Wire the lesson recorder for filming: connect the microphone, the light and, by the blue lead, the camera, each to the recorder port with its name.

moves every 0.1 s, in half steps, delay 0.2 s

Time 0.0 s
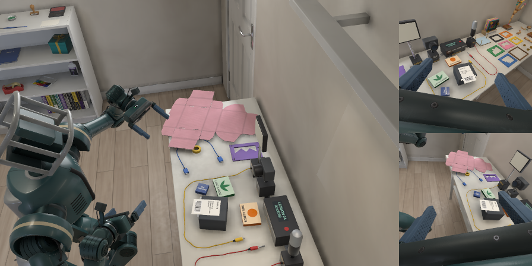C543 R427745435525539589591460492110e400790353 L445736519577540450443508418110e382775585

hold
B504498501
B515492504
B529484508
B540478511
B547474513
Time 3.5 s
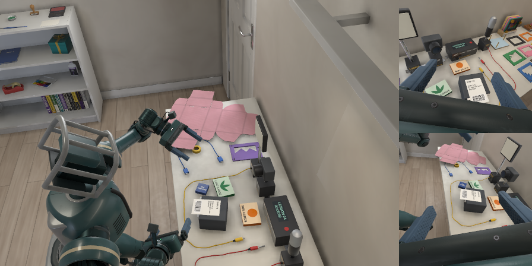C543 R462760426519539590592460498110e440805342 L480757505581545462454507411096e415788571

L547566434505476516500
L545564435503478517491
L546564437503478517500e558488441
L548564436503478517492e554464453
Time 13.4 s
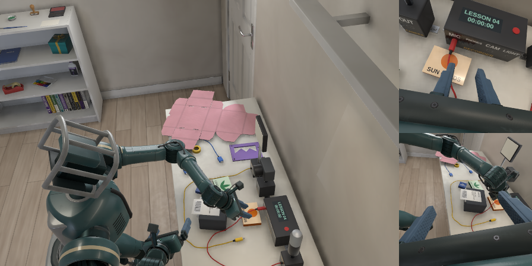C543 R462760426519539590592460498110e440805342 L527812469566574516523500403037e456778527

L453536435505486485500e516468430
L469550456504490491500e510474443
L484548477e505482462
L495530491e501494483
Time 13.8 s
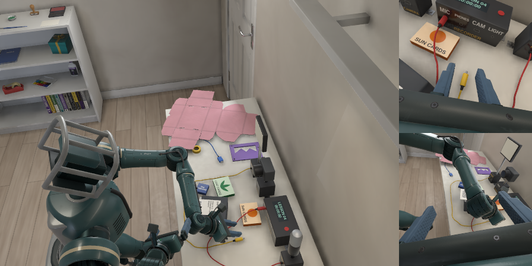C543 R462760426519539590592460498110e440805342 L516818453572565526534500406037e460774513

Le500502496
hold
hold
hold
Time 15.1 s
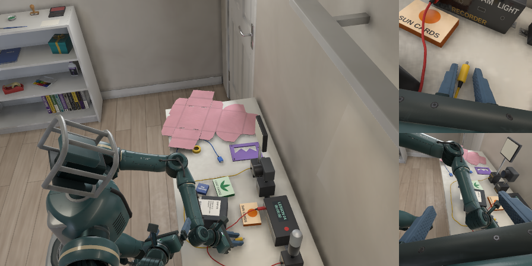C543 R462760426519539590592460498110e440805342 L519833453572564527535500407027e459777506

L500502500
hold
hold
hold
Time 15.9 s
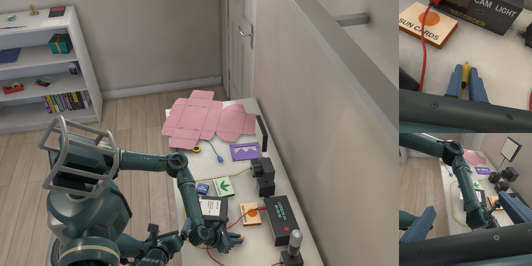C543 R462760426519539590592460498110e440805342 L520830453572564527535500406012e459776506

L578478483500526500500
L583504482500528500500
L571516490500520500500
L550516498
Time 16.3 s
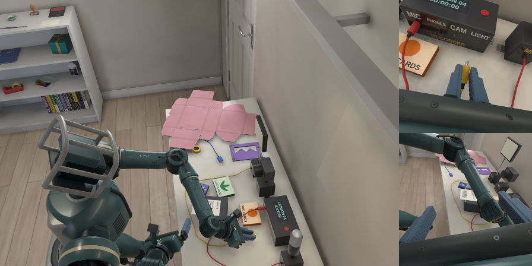C543 R462760426519539590592460498110e440805342 L534823450575564516521500402012e460771506

L525508499
hold
L500500500
hold
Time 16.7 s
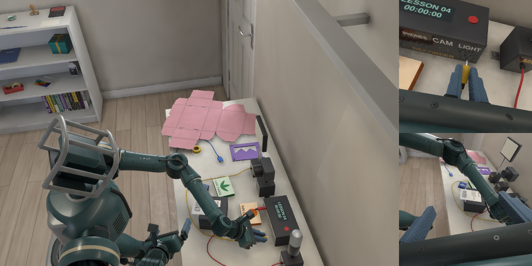C543 R462760426519539590592460498110e440805342 L543825449576564512515500401012e460773502

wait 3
L495518499
L489534497
L490534499
L495526499500502500510
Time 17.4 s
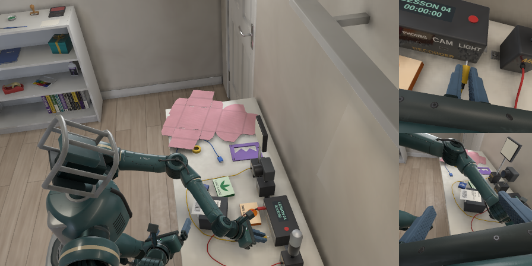C543 R462760426519539590592460498110e440805342 L543827449576564512515500401012e460774502

L497518499500502500508
L498512501
L500504500
hold
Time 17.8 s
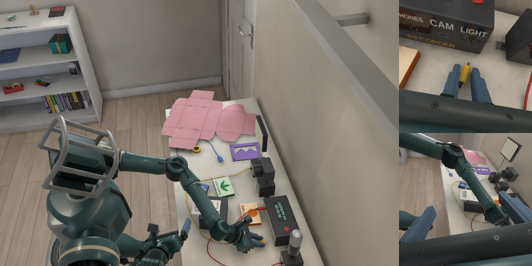C543 R462760426519539590592460498110e440805342 L541833449576564511514500401021e459777502

L500504500
hold
hold
L500504500498498501480
hold
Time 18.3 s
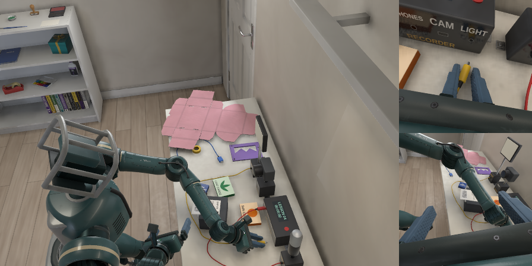C543 R462760426519539590592460498110e440805342 L541833449576564511514500401020e459777502

L500504500501500502500
hold
hold
hold
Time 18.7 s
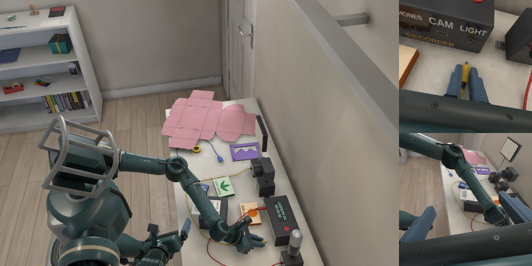C543 R462760426519539590592460498110e440805342 L541833448576564511514500401012e459777502

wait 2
L499488503
L502472503
L508462502
L511470503e504476500
L510482501
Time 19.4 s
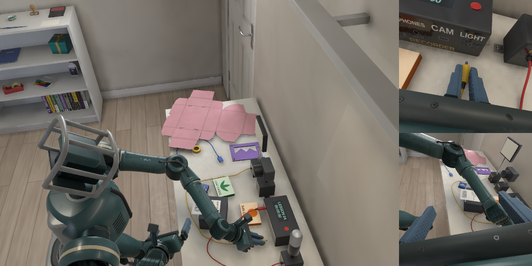C543 R462760426519539590592460498110e440805342 L541829449576564511514500401012e460776503

hold
L500498500
hold
hold
hold
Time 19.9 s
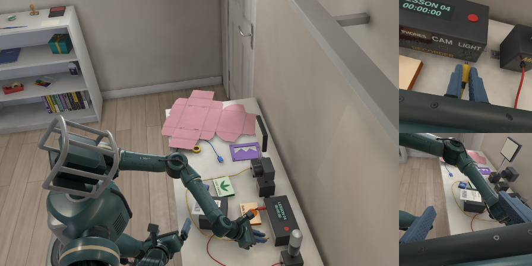C543 R462760426519539590592460498110e440805342 L543826449576564511514500401012e460772502

hold
L515500502500504500500
L528500504500506500500
L525500503
L515500502
L510500501499500498500
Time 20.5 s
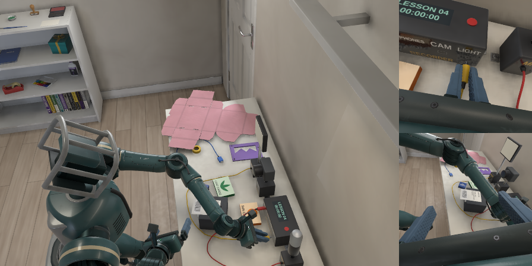C543 R462760426519539590592460498110e440805342 L546826450576564510512500401012e460773502

L510500501
hold
L507500500
hold
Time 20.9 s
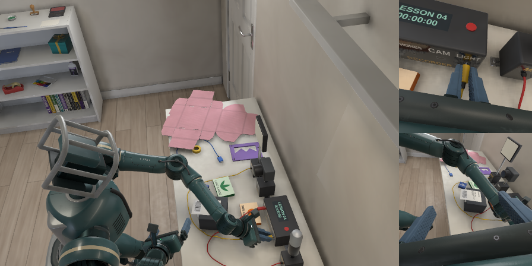C543 R462760426519539590592460498110e440805342 L548826450576564509512500401012e460773501

hold
L513500502501500497500
L517500501
L520500502500502496500
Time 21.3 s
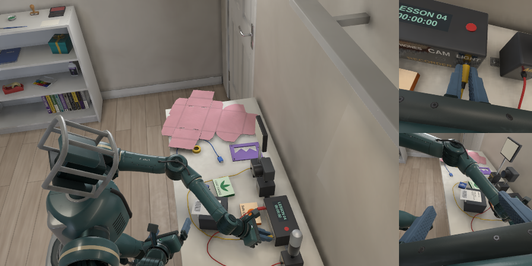C543 R462760426519539590592460498110e440805342 L548826450576564509512500401012e460773500

L521500504
L520500502
hold
hold
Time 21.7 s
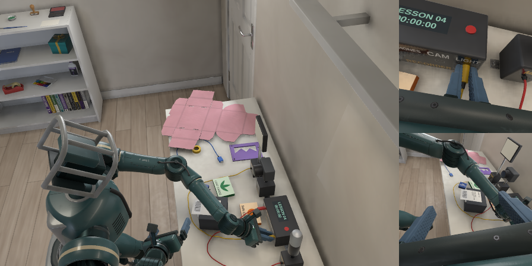C543 R462760426519539590592460498110e440805342 L549826450576564509512500401012e460773499

L513500502
L507500500501502497500
L502500499
L497500499500500500500
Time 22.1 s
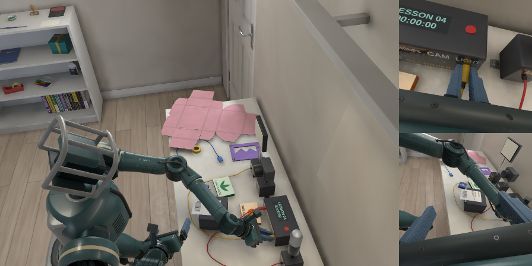C543 R462760426519539590592460498110e440805342 L549826450576564509512500401012e460773499

L496500498
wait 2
L497500499498500501507
L499500498498500501514
hold
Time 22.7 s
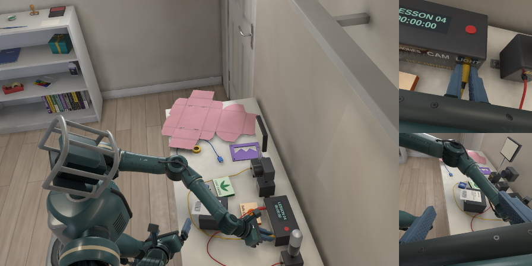C543 R462760426519539590592460498110e440805342 L549826450576564509512500401012e460773500

hold
hold
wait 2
L486480499
L469456500
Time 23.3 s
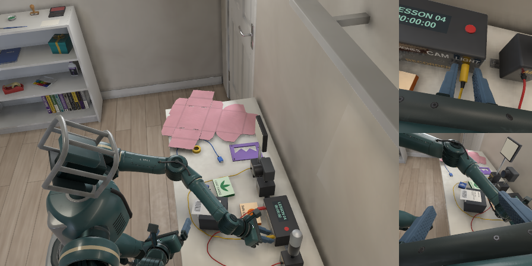C543 R462760426519539590592460498110e440805342 L549826450576564509512500401026e460773500

L461434512500502500500
L457428529500504500503
L454442556501506502500
L455462576501508502504
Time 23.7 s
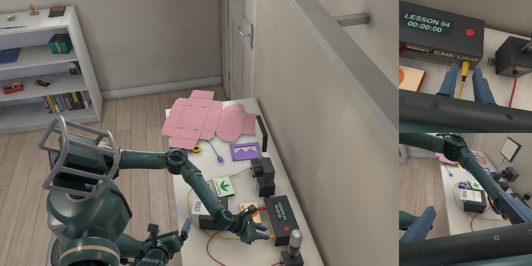C543 R462760426519539590592460498110e440805342 L544817451576564508511500401026e461768507

L456482590499510503500
L455494595499510503503e464480611
L453502596500510504500
L452504595500510504504
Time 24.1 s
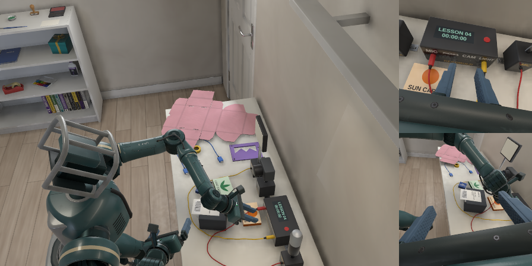C543 R462760426519539590592460498110e440805342 L533808466576564504505500400033e457761529

L452504595500510504500
L452502595502510503504
L452502595501510502500e424490586
L452502595499510503504
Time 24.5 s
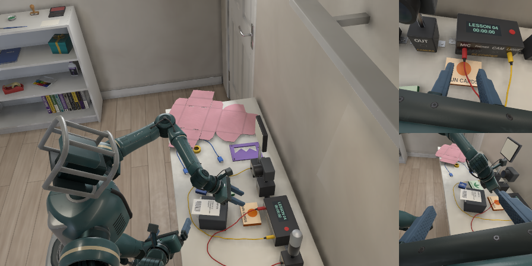C543 R462760426519539590592460498110e440805342 L523808486575566498498500400040e446759551

L452502595500510504500
L452502595500510504503
L453502592500510504500
L451502593500508504504e400498547
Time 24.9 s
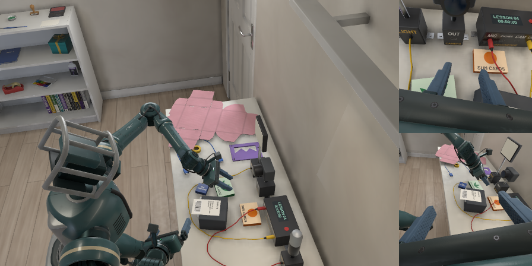C543 R462760426519539590592460498110e440805342 L512808506574567493490500400048e427758569

L452502595501508502500e396500540
L451502593501510502504
L450502594500510504500
L451502593500510504504
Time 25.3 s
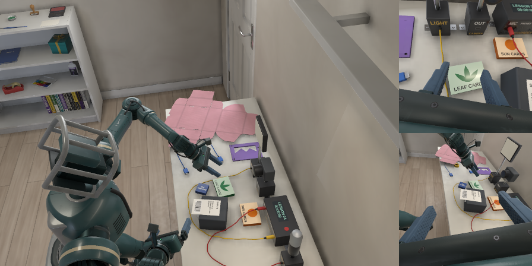C543 R462760426519539590592460498110e440805342 L501808526572568488483500401055e405759580

L451500593500512504500
L451500593500512504503
L450500591501512502500e425516496
L450502591501512502503e434518491
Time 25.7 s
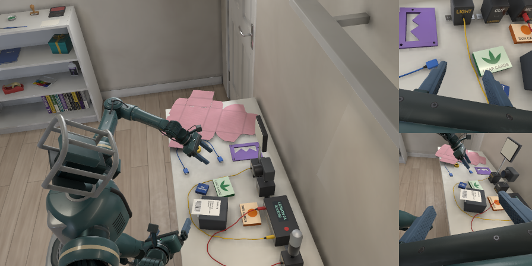C543 R462760426519539590592460498110e439805343 L490808547569570483476500403063e383761583

L452508590499510503500e445514491
L453518587499510503500e459512490
L457538580501510502500
L463554570501510502500
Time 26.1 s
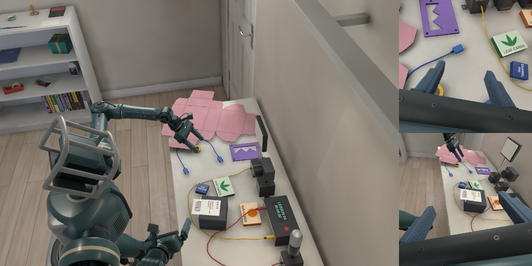C543 R462760426519539590592460498110e440805342 L480808567567571478469500405069e369764582

L472558550
L482548532503504501500
L492528517
hold
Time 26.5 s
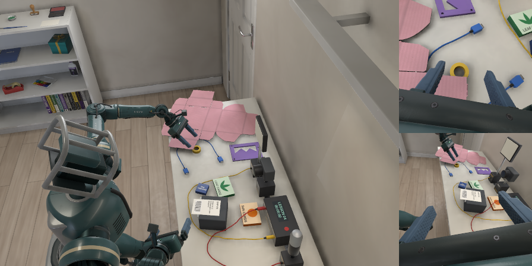C543 R462760426519539590592460498110e440805342 L472819582565572474463499407069e365765581

L500500500500500500500
hold
hold
L516512492500500500496
L533526485
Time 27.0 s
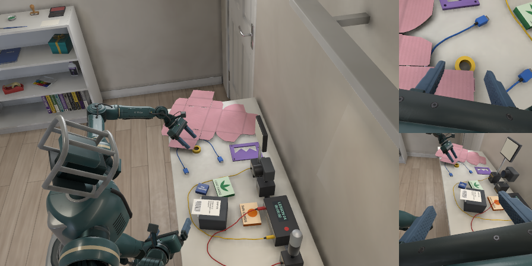C543 R462760426519539590592460498110e440805342 L471822584565572474462500407069e365765581

L536534485500500500496
L527532491
L515528493500500500496
L508524498
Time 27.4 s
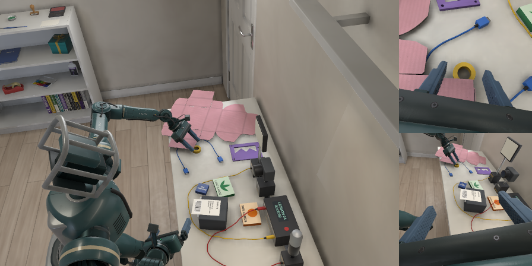C543 R462760426519539590592460498110e440805342 L476827582564572474462500407063e371764582

L502514499
hold
hold
hold
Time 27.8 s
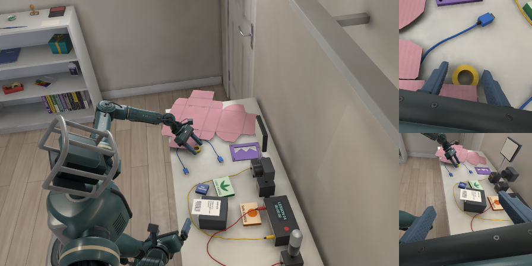C543 R462760426519539590592460498110e440805342 L478832581564572474463500407059e375764583

L500500500500500500496
hold
L500500500500500500496
hold
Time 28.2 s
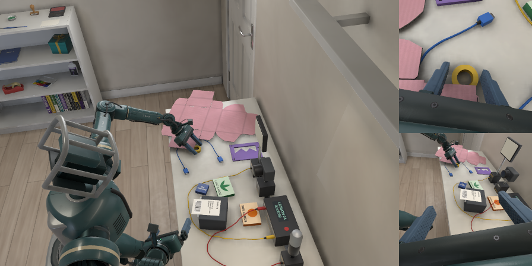C543 R462760426519539590592460498110e440805342 L478832581564572474463500407055e375764583

L500500500500500500496
hold
L500500500500500500496
hold
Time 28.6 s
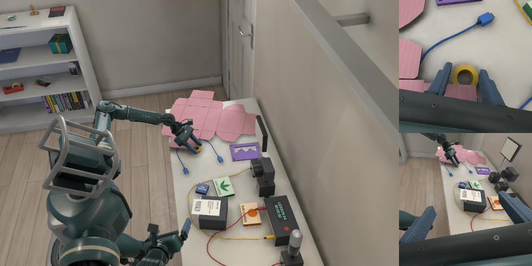C543 R462760426519539590592460498110e440805342 L478832581564572474463500407047e375764583

L500500500500500500496
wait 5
L510498497
L520496495
L520488495
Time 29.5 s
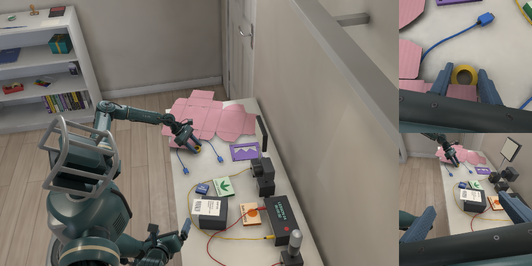C543 R462760426519539590592460498110e440805342 L478832581564572474463500407043e375764583

L515480498
L508472498
L504470500
L500480500
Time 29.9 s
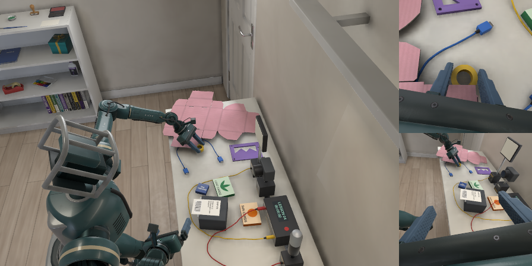C543 R462760426519539590592460498110e440805342 L482829580564572474463500407043e378763583

hold
L500498500
hold
L500500500
L500504500500492500500
L501510502500484500500
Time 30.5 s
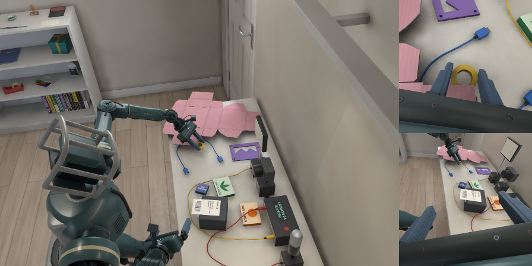C543 R462760426519539590592460498110e440805342 L482825580564572474463500407043e377763583

L500514504502476499500
L499518505503470501500
L500518504501466502500
L502516503500466500500
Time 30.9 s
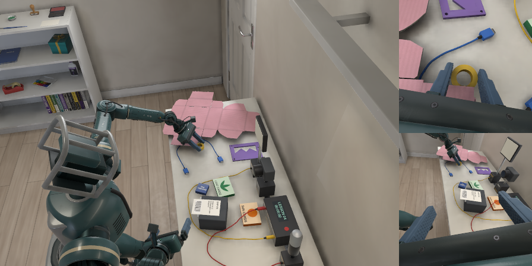C543 R462760426519539590592460498110e440805342 L482827580567572481473500404043e375763583

L499514503500466500500
L500508504502466499500
L503504505502466499500
L502502503500466500500
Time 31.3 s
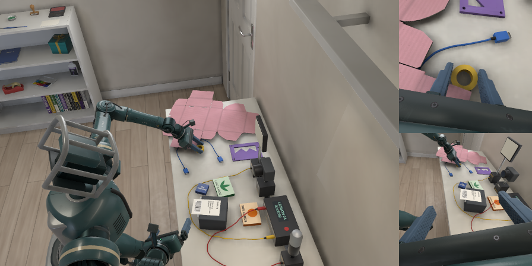C543 R462760426519539590592460498110e440805342 L482830581569572498497500400043e375764583

L502500503500466500500
L503498505501468497500
L502500503501474497500
L501500502500480500500
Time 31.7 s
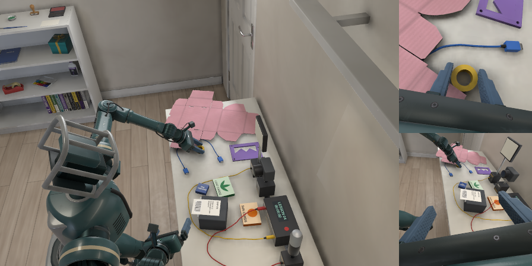C543 R462760426519539590592460498110e440805342 L483831581567572515521500402043e377764583

L501500502500488500500
L500500500
hold
hold
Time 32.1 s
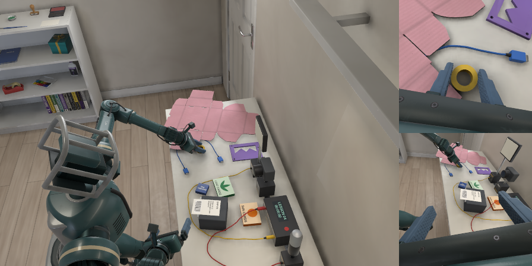C543 R462760426519539590592460498110e440805342 L483831582565572525536500407043e380763583

hold
L500492500500508500500
L499482498500518500500
L499476498498528501500
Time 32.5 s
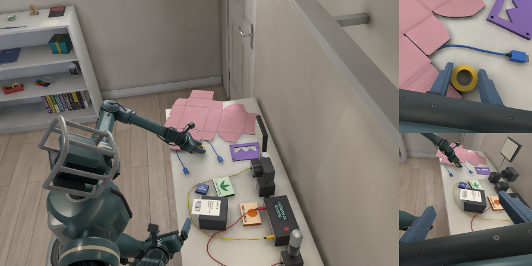C543 R462760426519539590592460498110e440805342 L483831582565572524535500406043e380764583

L497474499498532501500
L488484500496536500500
L479494504494536501500e468506494
L474500507494536501500e471508494
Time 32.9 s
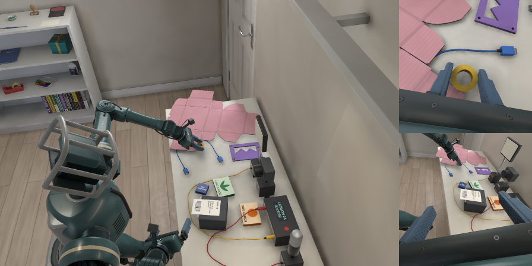C543 R462760426519539590592460498110e440805342 L482826582569572510515500401043e375763583

L474502507493536500500e478506495
L471502506493536500500e484506496
L471500506494536501500
L477500505494534501500
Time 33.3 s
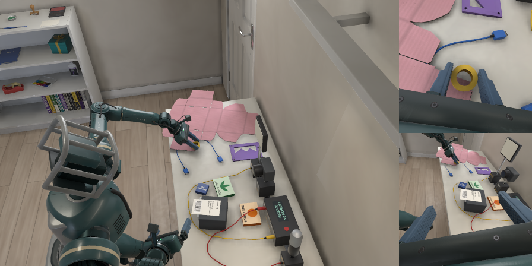C543 R462760426519539590592460498110e440805342 L477826583569572489489495401043e369765582

L482502504496530500500
L489508502497522499500
L496514498498514501500
L499510498500508500500
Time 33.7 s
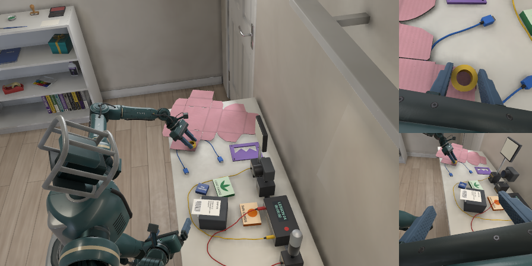C543 R462760426519539590592460498110e440805342 L472826585564572471467492406043e368765581

L500504500500504500514
L500502500500500500500
hold
hold
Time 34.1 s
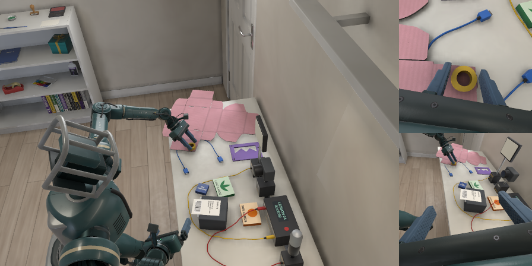C543 R462760426519539590592460498110e440805342 L472828585562571468462491408053e370765582

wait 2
L508476498500502500500
L516454492502508499497
L530464484503520498500
L542488477501530497500
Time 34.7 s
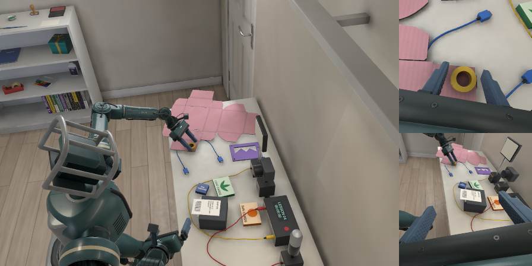C543 R462760426519539590592460498110e440805342 L472827584562571468462491408057e370765582

L551500472501536497500
L550500470502536496495
L550500470502536496500e583484494
L548502471501538495500e589484488
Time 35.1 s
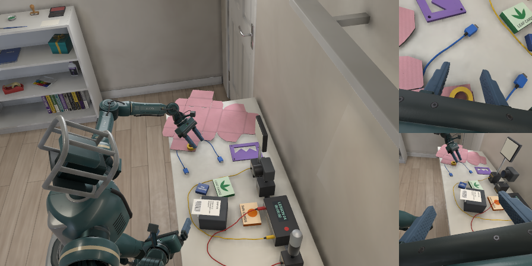C543 R462760426519539590592460498110e440805342 L481822580556571457444493417054e382762583

L549502473501538495500
L549500473502536496495
L548500471502536496500
L546502472500534496500
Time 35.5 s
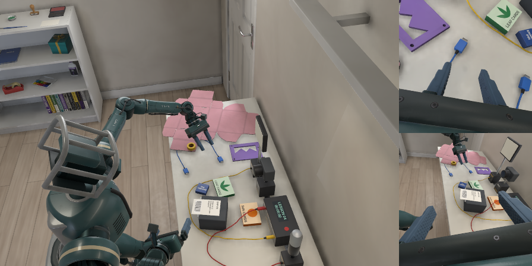C543 R462760426519539590592460498110e440805342 L491823574544570444423497436049e401760581

L539502476500528496500
L529500482501520497500
L514500492502510499500
L503500498500504500500
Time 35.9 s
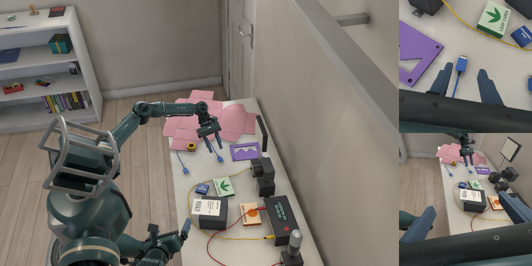C543 R462760426519539590592460498110e440805342 L501823568530569435410499457044e420763574

hold
hold
hold
L504516495500500500495
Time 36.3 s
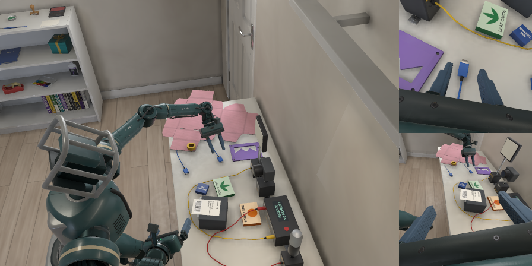C543 R462760426519539590592460498110e440805342 L503823567527569433408500462044e424764572

L507532489500500500491
L508542483
L508542486
L505534490
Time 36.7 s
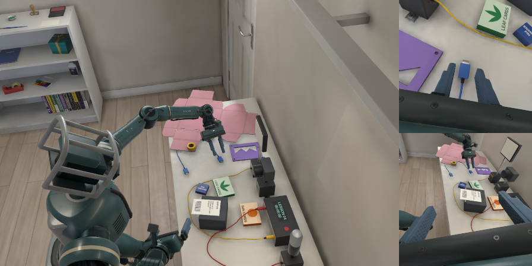C543 R462760426519539590592460498110e440805342 L504827566527569433407500462035e425765571

L503524493
L502512496
hold
L501508497500500500465
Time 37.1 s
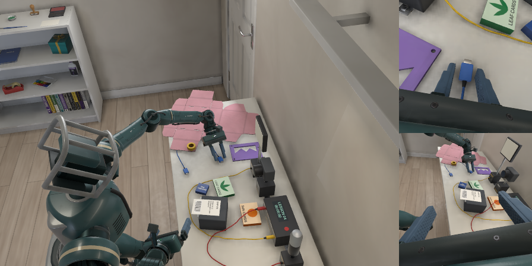C543 R462760426519539590592460498110e440805342 L505833564528569433408500462035e427769569

hold
hold
hold
hold
